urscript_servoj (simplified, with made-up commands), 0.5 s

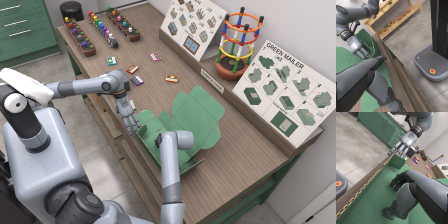R joints 38 37 -46 112 73 -72 -31, 473 14 818, 1 0 -100, -6 100 0, 58, tips 16 9 123, 27 85 124, 6 82 124, -13 40 67. L joints -6 60 -1 133 86 -85 -48, 384 259 829, -1 12 -99, -6 99 12, 96, tips 17 16 121, 33 -142 97, 6 -152 101, -22 -147 94. Torso joints 589. Base. Camera 144 -531 1819, 35 56 -75, 86 -51 2
right: servoj([0.6684, 0.6441, -0.8061, 1.9489, 1.2802, -1.2562, -0.5355])
right: rq_move(100)
right: set_thumb([0.016, 0.009, 0.123])
right: set_index([0.027, 0.085, 0.124])
right: set_middle([0.006, 0.082, 0.124])
right: set_ring([-0.013, 0.040, 0.067])
left: servoj([-0.1050, 1.0414, -0.0207, 2.3131, 1.4945, -1.4829, -0.8450])
left: rq_move(0)
left: set_thumb([0.017, 0.016, 0.121])
left: set_index([0.033, -0.142, 0.097])
left: set_middle([0.006, -0.152, 0.101])
left: set_ring([-0.022, -0.147, 0.094])
set_torso([0.589])
set_base([0.000, 0.000, 0.0000])

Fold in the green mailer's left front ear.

right: servoj([0.6535, 0.6434, -0.8086, 1.9309, 1.2876, -1.2429, -0.5621])
right: rq_move(131)
right: set_thumb([0.017, 0.019, 0.124])
right: set_index([0.027, 0.079, 0.125])
right: set_middle([0.006, 0.079, 0.124])
right: set_ring([-0.013, 0.040, 0.065])
left: servoj([0.2562, 0.9746, -0.2475, 2.1374, 1.5124, -1.5577, -0.8467])
left: set_thumb([0.016, 0.016, 0.120])
left: set_middle([0.006, -0.150, 0.104])
left: set_ring([-0.021, -0.144, 0.096])
set_base([0.000, 0.000, -0.0005])
